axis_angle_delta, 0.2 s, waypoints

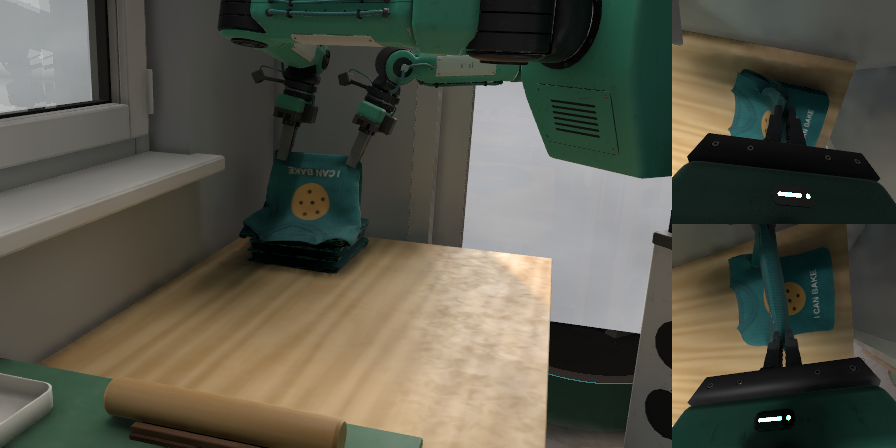R 598 184 963, 14 34 -93, 73 -67 -14, 5. L 700 295 964, 2 22 -97, 72 -68 -14, 7. Base. Camera -681 875 1219, 86 -44 -26, -45 -89 4

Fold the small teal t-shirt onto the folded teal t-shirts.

right position: -0.8 0.8 1.7; rotation: -0.01 -1.00 0.00 0.9; gripper: 0.0
left position: -0.8 0.9 1.6; rotation: -1.00 0.04 0.00 0.7; gripper: 0.6
base: 0.0 0.0 0.0
